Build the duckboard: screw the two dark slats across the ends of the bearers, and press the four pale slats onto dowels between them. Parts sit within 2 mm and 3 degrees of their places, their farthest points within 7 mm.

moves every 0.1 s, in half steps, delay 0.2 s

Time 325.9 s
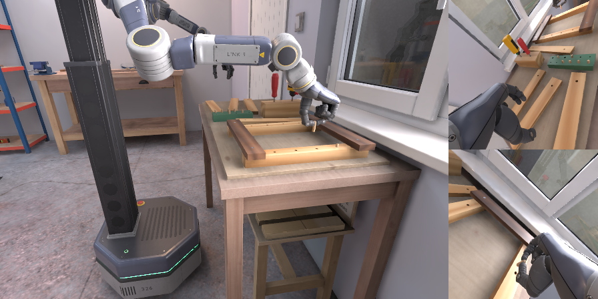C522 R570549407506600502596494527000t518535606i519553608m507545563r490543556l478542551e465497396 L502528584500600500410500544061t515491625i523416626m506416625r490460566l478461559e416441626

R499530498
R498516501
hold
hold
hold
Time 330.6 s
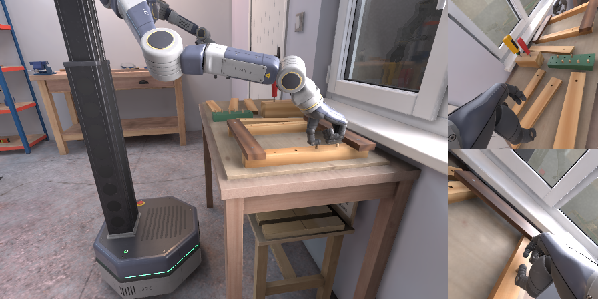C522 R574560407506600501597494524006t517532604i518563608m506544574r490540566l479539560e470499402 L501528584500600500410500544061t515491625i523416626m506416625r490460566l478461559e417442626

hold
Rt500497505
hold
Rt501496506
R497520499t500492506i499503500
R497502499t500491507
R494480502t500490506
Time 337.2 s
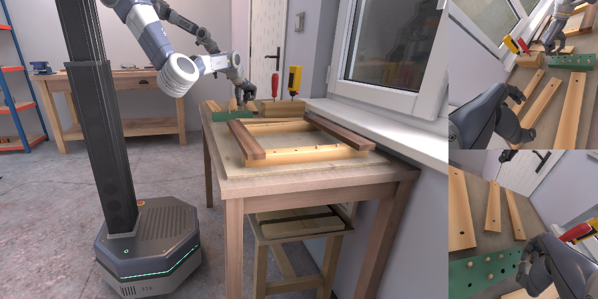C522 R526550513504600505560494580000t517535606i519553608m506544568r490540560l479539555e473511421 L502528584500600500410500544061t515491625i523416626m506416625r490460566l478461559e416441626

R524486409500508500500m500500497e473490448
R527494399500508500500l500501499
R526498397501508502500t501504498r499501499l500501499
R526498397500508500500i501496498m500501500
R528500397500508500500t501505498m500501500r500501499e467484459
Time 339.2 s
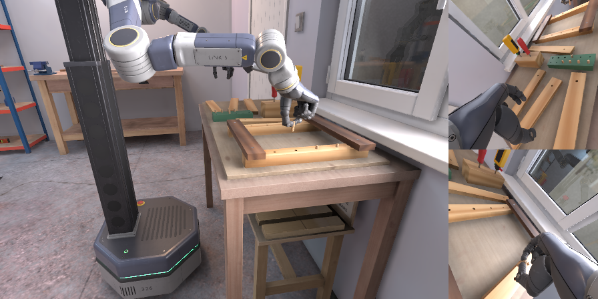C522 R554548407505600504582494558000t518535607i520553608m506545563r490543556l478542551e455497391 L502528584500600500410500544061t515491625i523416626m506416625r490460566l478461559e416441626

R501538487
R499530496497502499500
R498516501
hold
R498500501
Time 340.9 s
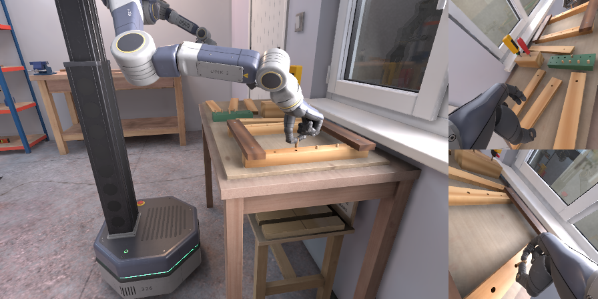C522 R555556404505600503583494556000t518535607i520553608m506545563r490543556l478542551e457500394 L502528584500600500410500544061t515491625i523416626m506416625r490460566l478461559e416441626

hold
R498502501
R498508501
R496510501
R496510500
R497510499
R498508501
hold
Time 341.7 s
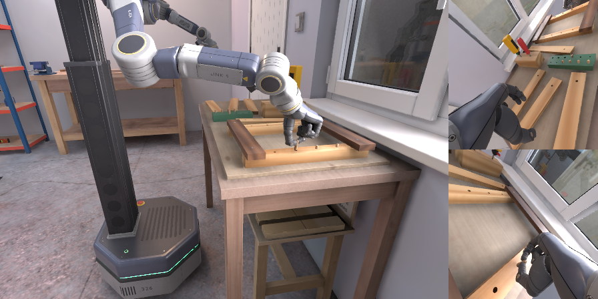C522 R555559404505600503583494556000t518535607i520553608m506545563r490543556l478542551e457501395 L502528584500600500410500544061t515491625i523416626m506416625r490460566l478461559e416441626

Rt501506497i500494497m500500499
Rt502507496i501493496
Rt501508496
Rt501507497i501494497
Rt500502499i500498499
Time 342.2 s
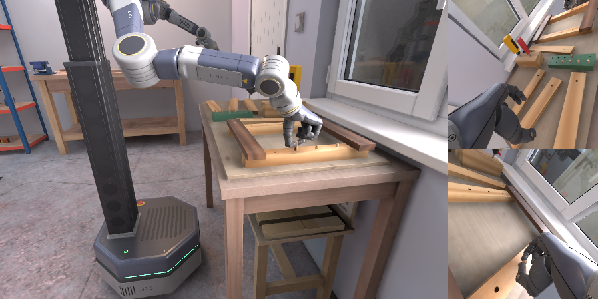C522 R555560404505600503583494556000t518535606i520553608m506545562r490543556l478542551e457501395 L502528584500600500410500544061t515491625i523416626m506416625r490460566l478461559e416441626

Rt500499500i500501500
Rt500498500i500502500
Rt500496501i499504500
Rt500495501i499505500
Rt500495500i499508500m500499505r500499502l501498502
Rt499500499i499506500m500498507r500498506l500499503
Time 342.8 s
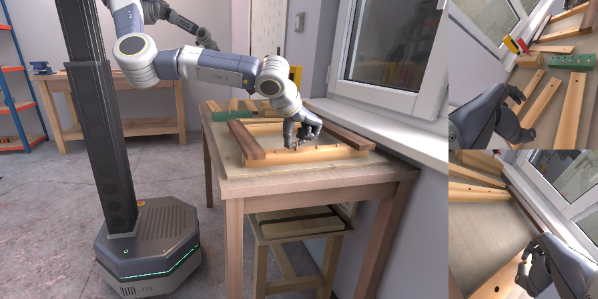C522 R555560404505600503583494556005t518531607i519557608m506545562r490543556l478542551e457501395 L502528584500600500410500544061t515491625i523416626m506416625r490460566l478461559e416441626

Rm500498508r500499505l501498506
Rm500500506r500499503l500499503
Rm500501505r500500502l501498503
R496496500m500500502r500500502l501499503
R495492498m500500502r500500502
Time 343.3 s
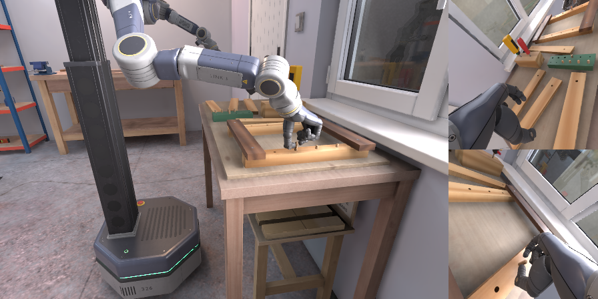C522 R555560404505600503583494556007t517531606i518563608m507543572r490541562l478539556e457501395 L502528584500600500410500544061t515491625i523416626m506416625r490460566l478461559e416441626

R496480500r500500502l500500502
R501468502r500500502
R514476508e515484494
R523494515r500499501e527486502
R515510511r500499501
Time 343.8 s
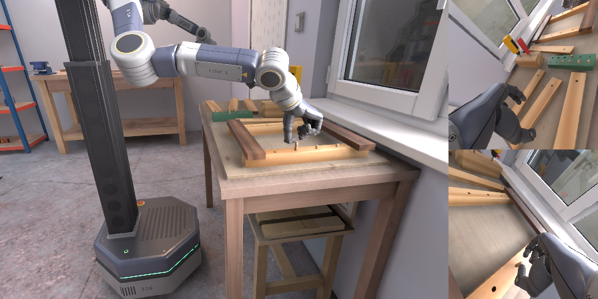C522 R557555405505600503583494556007t517531606i518563608m507543574r490541565l479539559e457499393 L502528584500600500410500544061t515491625i523416626m506416625r490460566l478461559e416441626

R503518503
R498522501
R496526500
R498528501
R498530501t500498503
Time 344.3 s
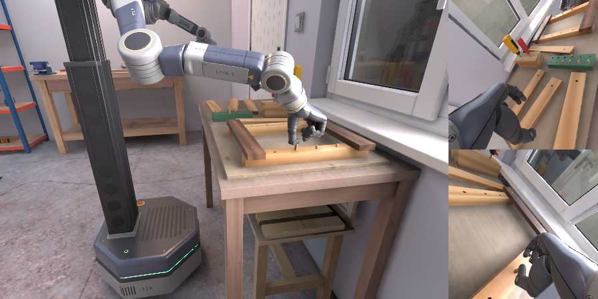C522 R558559406505600503583494556006t517532604i518563608m507543574r490540566l479539559e460499395 L501528584500600500410500544061t515491625i523416626m506416625r490460566l478461559e416441626

R498528501
R499526503
Rt500497504
Rt500497505
Rt500496505
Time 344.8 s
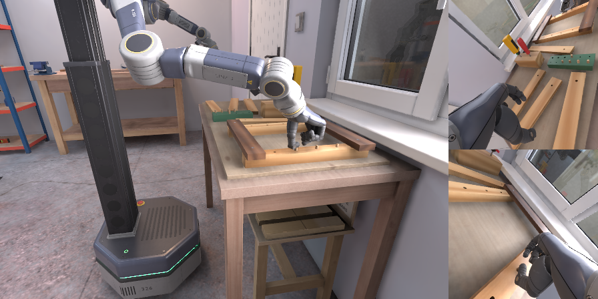C522 R558561405505600502583494555006t518532604i518563608m507543574r490540566l479539559e461500396 L501528584500600500410500544061t515491625i523416626m506416625r490460566l478461559e417441626

Rt500496506
R498520501t500492506i500503500
R498504501t500491506
R497482503t500491506
R489458515502498499500t500492504e484490482
R480440531502496499500t500498500
R468456560502492499500t500503497
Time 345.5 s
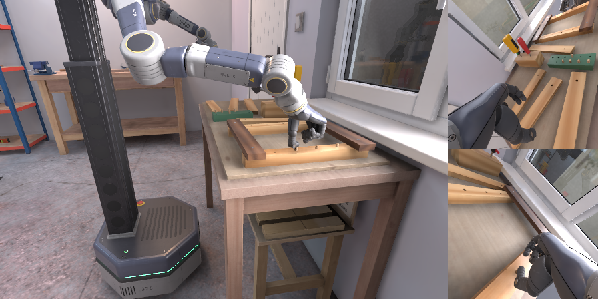C522 R559558407505600503583495556015t517524610i518566608m507543574r490540566l479539559e459499394 L502528584500600500410500544061t515491625i523416626m506416625r490460566l478461559e417441626

R459482583500492500500
R459494593500492500500t500503498e474520504
R459498593500492500500t500502499e478516504
R459498592500492500500t500501499e482518509
R457498592502492499500e488518513
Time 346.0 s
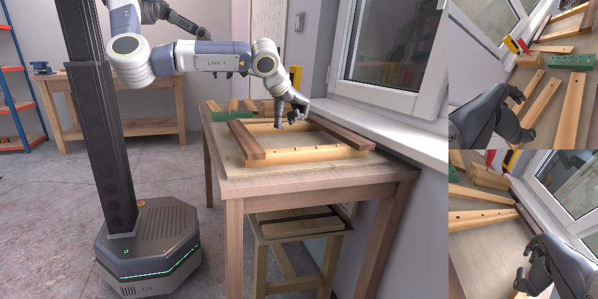C522 R548550429505600503578494562013t517527607i518566608m507543574r490540566l479539559e452502394 L502528584500600500410500544061t515491625i523416626m506416625r490460566l478461559e416441626

R455498593503492501500
R457498592500492500500
R459498593500492500500
R458498594500492500500e507516519
R457498592500492500500e510514520
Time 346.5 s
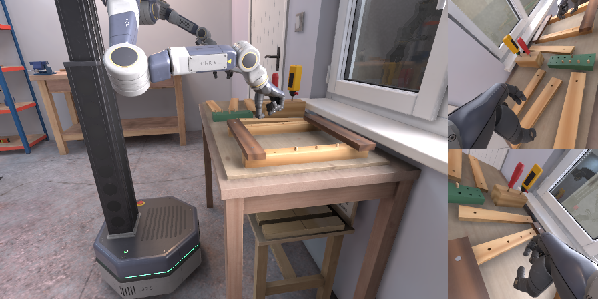C522 R537550455505600504573494568013t517527606i518566608m507543574r490540566l479539559e449508399 L502528584500600500410500544061t515491625i523416626m506416625r490460566l478461559e416441626

R459498592500492500500e514516525
R457498592501492502500
R457498592500492500500
R459496592502494499500
R457498592502494499500
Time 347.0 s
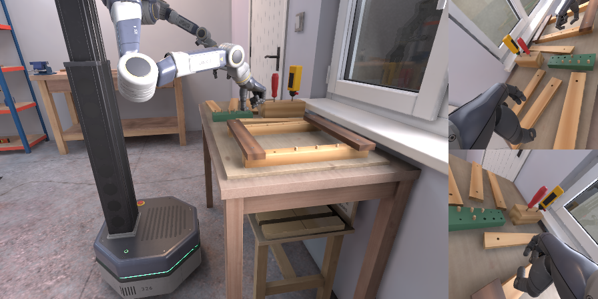C522 R526549482504600504568494573013t517527606i518566608m507543574r490540566l479539559e453513406 L502528584500600500410500544061t515491625i523416626m506416625r490460566l478461559e416441626

R457498592500492500500
R456498590500492500500e534510543
R458498590500492500500
R461500586500492500500
R468516571502494499500
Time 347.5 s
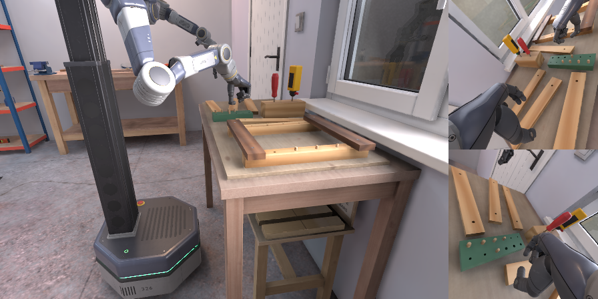C522 R515549508504600504563494578013t517527606i518566608m507543574r490540566l479539559e461517418 L502528584500600500410500544061t515491625i523416626m506416625r490460566l478461559e416441626

R475532551502494499500
R485538527
R495534509
R497522499502498499500
hold
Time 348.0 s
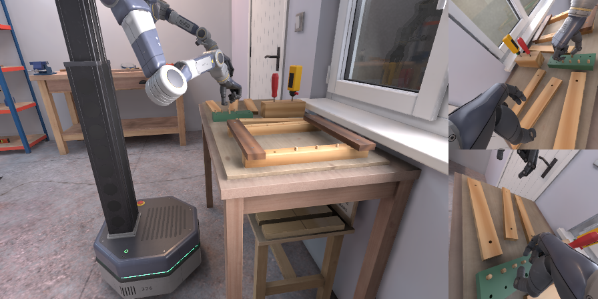C522 R510556521503600504559494580013t517527606i518566608m507543574r490540566l479539559e462520426 L502528584500600500410500544061t515491625i523416626m506416625r490460566l478461559e416441626

R499500496500500500500
hold
hold
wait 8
R499510496t500505500i500495500
R499520496
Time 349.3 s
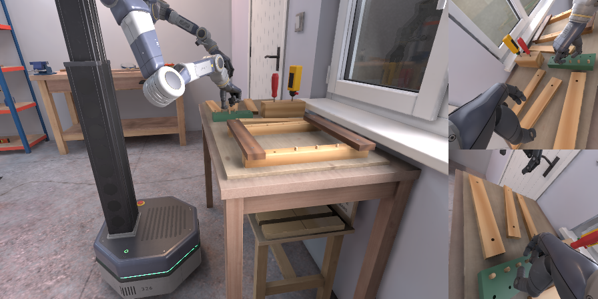C522 R510558520504600505559494581013t517527606i518566608m507543574r490540566l479539559e461520426 L502528584500600500410500544061t515491625i523416626m506416625r490460566l478461559e416441626

R499520498i500495500
R499516498t500502500i501495500
Ri501495500
Rt500502500i501495500
Rt500503500i500495500
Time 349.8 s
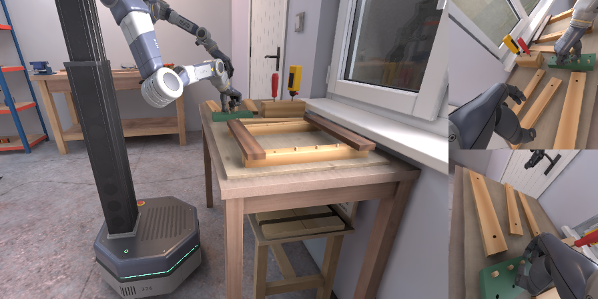C522 R510562520504600505559494581003t517532607i518559608m507543574r490540566l479539559e459521426 L502528584500600500410500544061t515491625i523416626m506416625r490460566l478461559e416441626

Rt500504500i500495500
Rt500504500i500495500
Rt500500499i500498499
R499500498t501503497i501496496m500500498r500500498l500501499
R499498498t501506495i501493494m500500497r500500497l501500497
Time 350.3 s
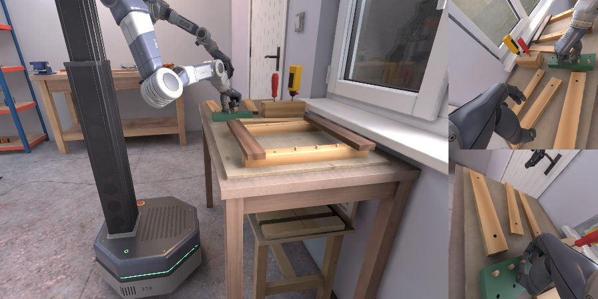C522 R510562520504600505559494581000t517535607i519554609m507543574r490540566l479539559e459521426 L502528584500600500410500544061t515491625i523416626m506416625r490460566l478461559e416441626

R499478498t501507496i501494496m500500497l501501497e516492496
R499456498t501508497i501493497m500500497r500500497
R500444494m500500497r500500497l501500498
R500440485m500500497r500500497l500500498
R507452458m500500497r500500497l500500498
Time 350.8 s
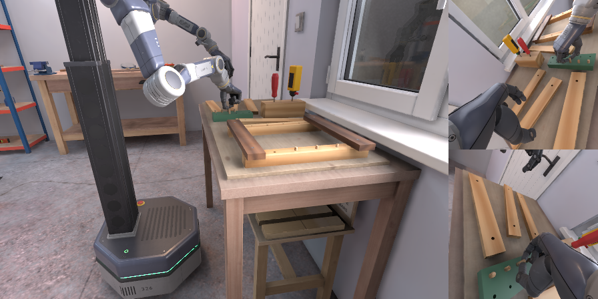C522 R510554520504600505559494580000t518535606i519553608m507543570r490540562l479540556e463519425 L502528584500600500410500544061t515491625i523416626m506416625r490460566l478461559e416441626

R518468431
R523484411m500500497r500501497l500501498e475484441
R524494402e469480437
R525498400m500500497l500501498e465480439
R525500400m500501498r499501499e467478442
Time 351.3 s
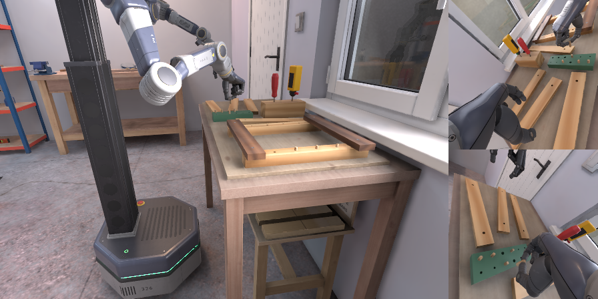C522 R514547504504600505559494580000t518535606i519553608m507543566r491540558l479540553e458515413 L502528584500600500410500544061t515491625i523416626m506416625r490460566l478461559e416441626

R525500400
R525500400
R527500399m500501499r500501499l500501499
R527498399
R525498400
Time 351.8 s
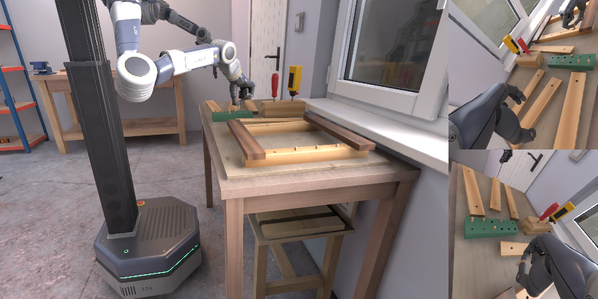C522 R521547476504600505559494581000t518535606i519553608m507544563r490541557l478541551e448509399 L502528584500600500410500544061t515491625i523416626m506416625r490460566l478461559e416442626

R525498400
R525498400e488476475
R524500402e493476477
R525500400e497480482
R525500400e503482486
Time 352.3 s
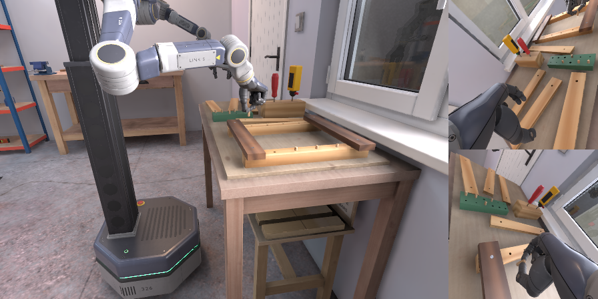C522 R529547445504600505559494580000t518535606i519553608m507545563r490542556l478542551e442503392 L502528584500600500410500544061t515491625i523416626m506416625r490460566l478461559e416442626

R526498402e508480488
R524498402e515480488
R525500404e519480488
R522500410e524480490
R519504424e524482495
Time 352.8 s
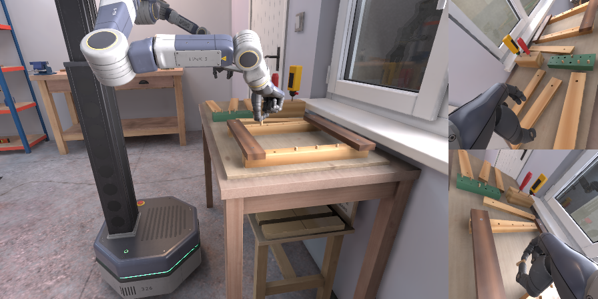C522 R536547417503600505559494581000t518535606i519553608m507545563r490542556l478542551e445497388 L502528584500600500410500544061t515491625i523416626m506416625r490460566l478461559e416442626

R514512438e523488499
R509526458e519498505
R505538474e516506509
R502538488
R499530498
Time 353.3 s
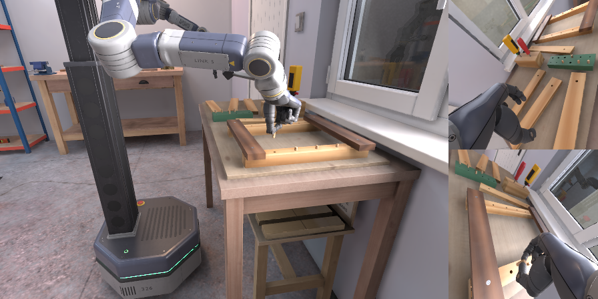C522 R540552402503600505559494581000t518535606i519553608m507545563r490542556l478542551e450495388 L502528584500600500410500544061t515491625i523416626m506416625r490460566l478461559e416441626

R498516501
hold
hold
hold
hold
hold
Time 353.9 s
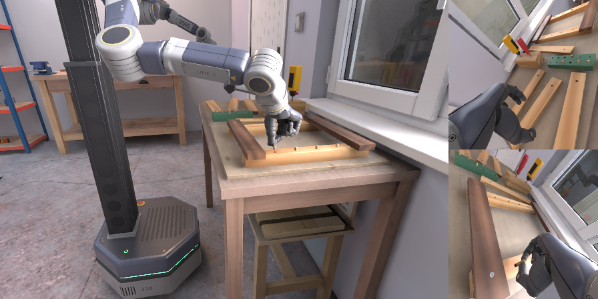C522 R540557401503600505559494581000t518535606i519553608m507545563r490542556l478542551e451497389 L502528584500600500410500544061t515491625i523416626m506416625r490460566l478461559e416441626

hold
R496498501
R497498503
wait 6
R497504499
R497508499
R499510498
